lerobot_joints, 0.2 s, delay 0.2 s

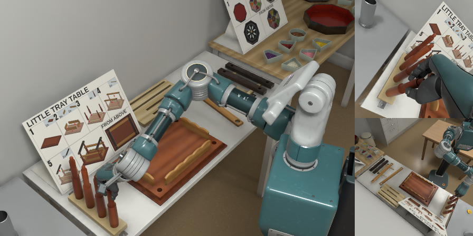R joints 99 16 -112 96 59 -79 109, 580 27 184, 0 0 -100, 94 -35 0, 13, tips 16 32 125, 21 61 126, 3 59 126, -10 40 66, -21 39 60. Torso joints 702. Base. Camera 66 808 1308, 26 -70 -66, -94 -35 1
{"j1.pos": 99.0, "j2.pos": 15.8, "j3.pos": -111.8, "j4.pos": 96.3, "j5.pos": 59.3, "j6.pos": -78.7, "j7.pos": 108.5, "grip.pos": 14, "thumb_x.pos": 16.1, "thumb_y.pos": 31.5, "thumb_z.pos": 124.9, "index_x.pos": 21.0, "index_y.pos": 60.6, "index_z.pos": 125.8, "middle_x.pos": 3.5, "middle_y.pos": 59.1, "middle_z.pos": 125.5, "ring_x.pos": -9.9, "ring_y.pos": 40.2, "ring_z.pos": 66.4, "little_x.pos": -21.3, "little_y.pos": 39.1, "little_z.pos": 59.7, "t1.pos": 702.3, "forward.pos": 0.0, "left.pos": 0.0, "turn_left.pos": 0.0}

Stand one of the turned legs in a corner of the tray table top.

{"j1.pos": 99.4, "j2.pos": 16.0, "j3.pos": -111.4, "j4.pos": 96.5, "j5.pos": 59.8, "j6.pos": -79.1, "j7.pos": 108.1, "grip.pos": 0, "thumb_x.pos": 14.9, "thumb_y.pos": 43.5, "thumb_z.pos": 121.8, "index_x.pos": 21.0, "index_y.pos": 54.1, "index_z.pos": 123.6, "middle_x.pos": 5.6, "middle_y.pos": 55.7, "middle_z.pos": 123.6, "ring_x.pos": -9.9, "ring_y.pos": 40.2, "ring_z.pos": 66.5, "little_x.pos": -21.1, "little_y.pos": 39.1, "little_z.pos": 59.8, "t1.pos": 702.4, "forward.pos": 0.0, "left.pos": 0.0, "turn_left.pos": 0.0}
